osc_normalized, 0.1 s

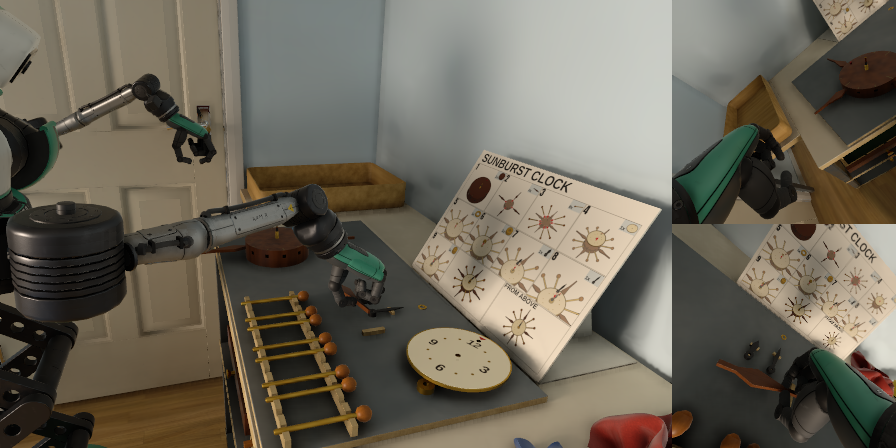R 676 -211 44, -1 -1 -100, 100 -3 -1, 0, tips 17 38 104, 19 53 107, 7 44 65, -10 40 58, -21 40 53. L 441 400 165, -1 0 -100, -100 0 1, 7, tips 18 -31 107, 18 -64 108, 6 -43 74, -10 -40 66, -21 -39 60. Base. Camera 412 -870 457, 30 89 -34, 95 -31 3

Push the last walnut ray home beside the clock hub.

[0.000, 0.000, 0.000, 0.000, 0.000, 0.000, 0.99, 0.000, 0.000, 0.000, 0.000, 0.000, 0.000, 0.000, 0.007, -0.014, -0.006, 0.004, -0.004, -0.003, 0.008, -0.008, 0.000, 0.000, 0.000, 0.000, 0.000, 0.000, 0.84, 0.000, 0.000, 0.000, 0.000, 0.000, 0.000, 0.000, 0.000, 0.000, 0.000, 0.000, 0.000, 0.000, 0.000, 0.000, 0.000, 0.000, 0.000]
